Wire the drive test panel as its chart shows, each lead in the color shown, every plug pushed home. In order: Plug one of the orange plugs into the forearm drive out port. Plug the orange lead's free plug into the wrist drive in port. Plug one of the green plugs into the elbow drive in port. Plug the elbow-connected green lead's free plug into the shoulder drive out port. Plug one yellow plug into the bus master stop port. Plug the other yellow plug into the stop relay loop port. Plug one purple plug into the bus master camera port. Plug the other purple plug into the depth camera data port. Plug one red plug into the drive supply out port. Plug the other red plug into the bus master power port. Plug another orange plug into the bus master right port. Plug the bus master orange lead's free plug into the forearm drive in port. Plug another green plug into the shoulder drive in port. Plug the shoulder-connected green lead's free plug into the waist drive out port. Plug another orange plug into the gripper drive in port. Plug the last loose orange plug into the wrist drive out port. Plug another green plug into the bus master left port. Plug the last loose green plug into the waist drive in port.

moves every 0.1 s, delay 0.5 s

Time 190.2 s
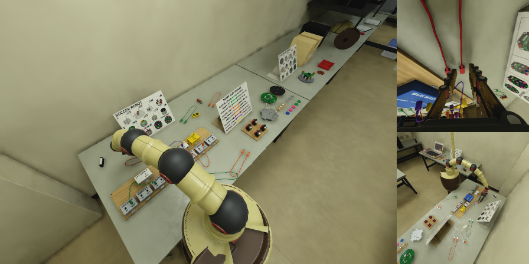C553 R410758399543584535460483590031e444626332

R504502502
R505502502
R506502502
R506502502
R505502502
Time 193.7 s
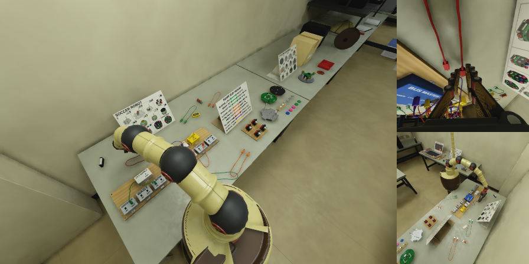C553 R414753401542584535460482590015e446619333

R508455497504502509500
R513457494506504514500
R515459492507506518500
R517462491506507520500
R519465491506507521500
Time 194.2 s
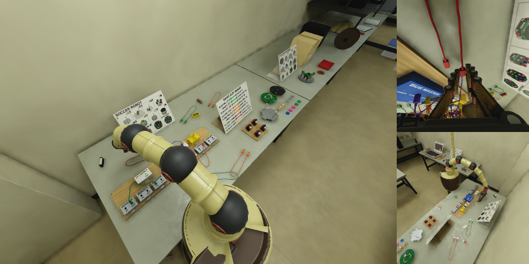C553 R414748401541584536460481590015e448612332

R518468491505507521500
R518470490504507521500
R516473491503506521500
R515475492502505520500
R513476493501505519500
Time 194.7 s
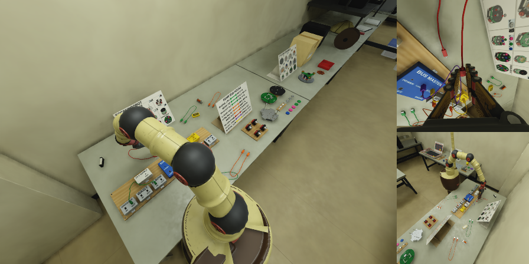C553 R420728398518588543476461589015e464583325

R511475494500505518500
R510476494500505518500
R510475495500505519500
R510473495499505520500
R509470495498504521500
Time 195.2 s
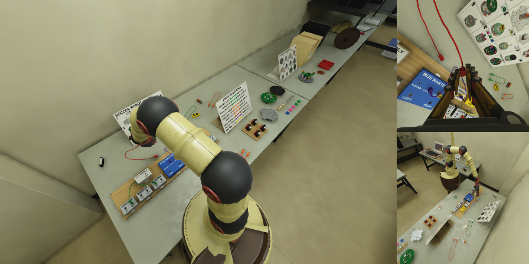C553 R428714393489587548503452588015e485571314

R508466496496504523500
R507462496495505524500e528496479
R506458497494504525500
R504455497493503525500
R502450499493502525500
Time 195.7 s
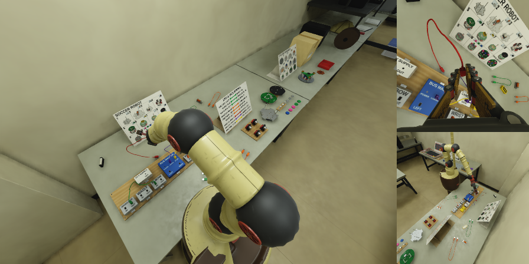C553 R432701390465579550527458587015e507571299

R501446500493502523500
R500440500494501516500
R500435500497500508500
R500434500499499503500
R500439499
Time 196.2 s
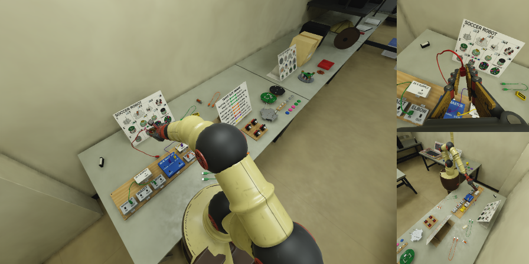C553 R434680389436562546547484587015e519566290

R500448500
R500457501
R501468501
R501477501500500500500
R501487500
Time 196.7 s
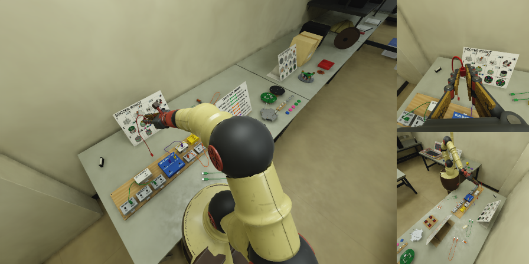C553 R434649389426551543550499587014e524551282

hold
hold
hold
hold
hold
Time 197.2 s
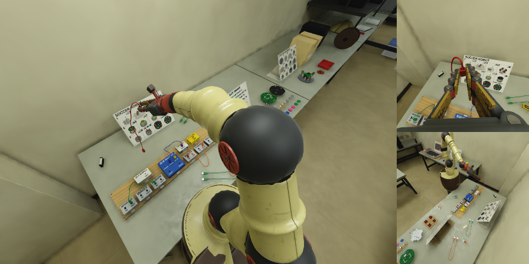C553 R434631389426551543550499587014e526543278

hold
hold
hold
hold
hold
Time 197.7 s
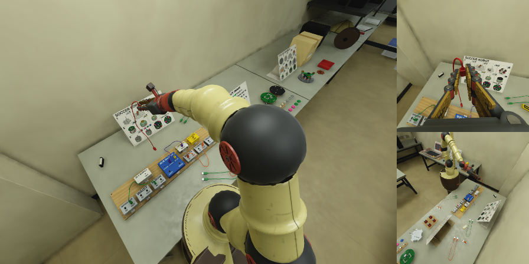C553 R434631389426551543550499587014e526543278

hold
hold
hold
hold
R498487501500496500500
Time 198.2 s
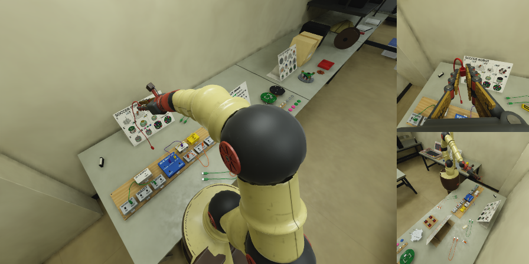C553 R434631389426551543550499587014e526543278

R494476503500491500500
R489480505500487500500
R484495506500486500500
R478511507500484501500
R474519507500483501500
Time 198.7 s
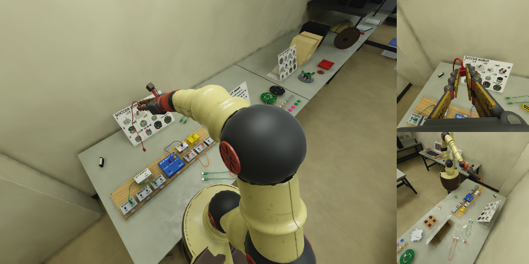C553 R433629389425551542548499588014e526543279

R468515507500481501500
R463505507500480501500
R457499506500480500500
R451497506500480500500
R444497506500480501500
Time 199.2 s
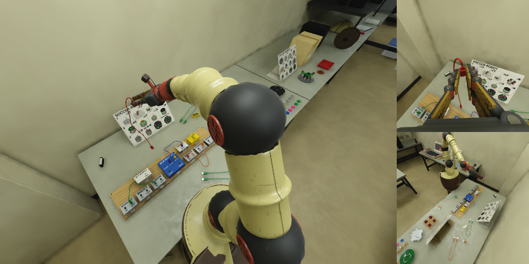C553 R424628392418552523526499596014e519543295

R441498507500480501500
R443498506500481501500
R448497506500483502500
R455497504501484502500
R460497503501485502500
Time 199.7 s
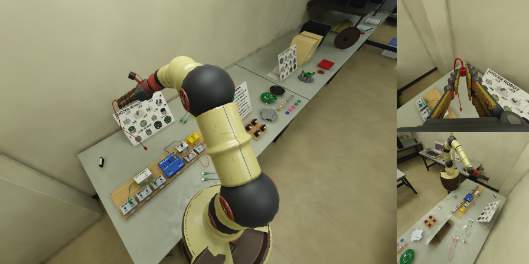C553 R399631396416552488486500599014e503552319

R464499503500486501500
R469507503500488501500
R472515503500489501500
R478520502499491502500
R483523501499492502500
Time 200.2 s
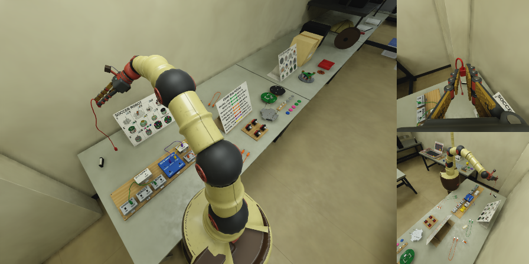C553 R375631399423552464458500591014e484570339

R486525500500493501500
R488529499500496501500
R490536499500499501500
R499538496
R510537491
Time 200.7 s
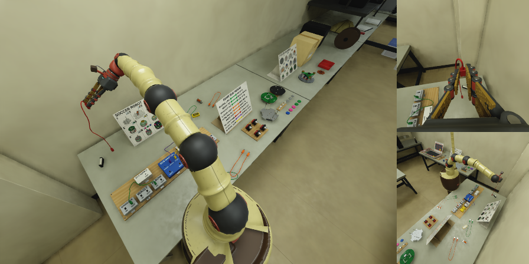C553 R360640401433552447438500579014e470595352

R523532486
R534529480
R540527477
R543530473
R543533471
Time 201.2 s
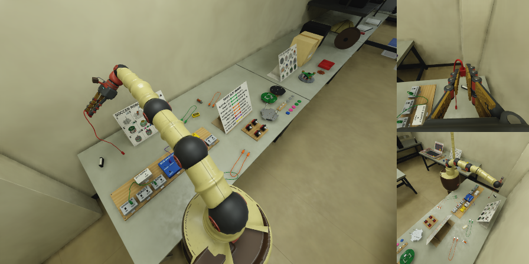C553 R356657400435551444435500576014e467606355

R542536471
R540537471
R538539470
R537540469
R536541469
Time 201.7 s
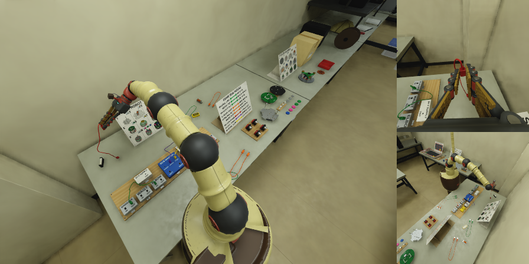C553 R373674389433551446436499577014e476592348

R534542470500499499500
R533544471
R532546472
R530547474
R527548477
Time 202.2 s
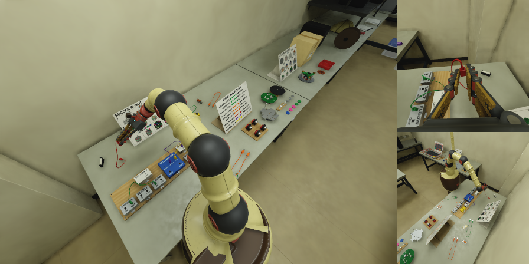C553 R393695374434551445436499577014e483590345

R522547481
R517542486
R512535491
R509528494
R505519496
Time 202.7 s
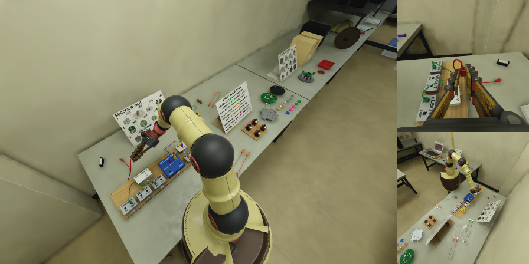C553 R409719360434551445435499576014e486599347

R503511498
hold
hold
hold
R500498499
